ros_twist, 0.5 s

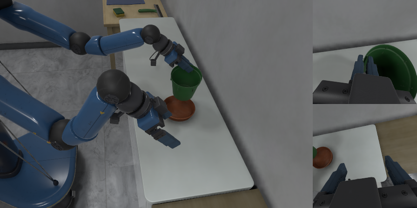R 667 -453 264, 64 0 -77, 0 -100 0, 94. L 847 -68 174, 75 -19 -63, -31 -95 -8, 11. Camera 529 -858 789, 16 68 -71, 98 -17 5

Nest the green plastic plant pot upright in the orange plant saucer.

right_twist: {linear: {x: 0.000, y: 0.000, z: 0.000}, angular: {x: 0.00, y: 0.00, z: 0.00}}
right_gripper: {position: 0.094}
left_twist: {linear: {x: -0.022, y: -0.068, z: -0.021}, angular: {x: -0.24, y: 0.08, z: 0.04}}
left_gripper: {position: 0.009}
